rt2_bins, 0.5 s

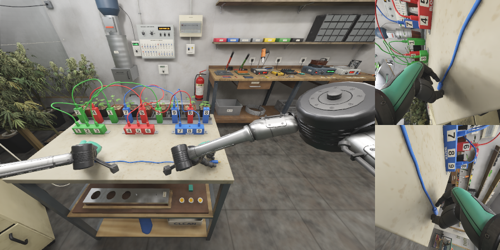R 496 -110 12, 0 -71 -71, 100 0 0, 12, tips 15 28 124, 15 66 126, 7 43 74, -10 40 66, -22 39 59. L 500 438 12, -1 71 -71, -100 -2 0, 13, tips 14 -27 125, 15 -66 126, 7 -44 74, -10 -40 66, -21 -39 60. Base. Head 0 28. Camera 148 0 451, 81 0 -58, 0 -100 0

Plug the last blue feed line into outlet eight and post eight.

0 128 128 128 128 127 128 247 128 133 129 129 122 128 128 128 128 128 128 128 128 128 128 128 128 128 128 128 128 246 128 123 128 129 134 128 128 128 128 128 128 128 128 128 128 128 128 128 128 128
